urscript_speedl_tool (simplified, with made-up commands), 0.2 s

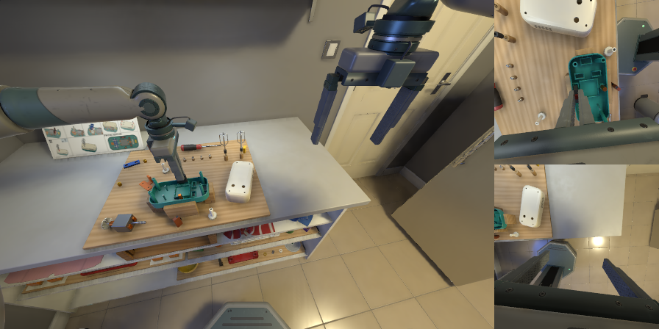R 225 212 313, 0 100 0, 100 0 0, 128. L -233 420 389, 0 100 -1, 20 -1 -98, 9. Base. Camera 1406, 0 69 73, 100 0 0

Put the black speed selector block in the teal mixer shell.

right: speedl(in_tool([0.000, 0.000, 0.000, 0.00, 0.00, 0.00]), a=5)
right: rq_move(0)
left: speedl(in_tool([0.000, 0.000, 0.025, 0.02, 0.00, 0.00]), a=5)
left: rq_move(255)
set_base([0.000, 0.000, 0.00])
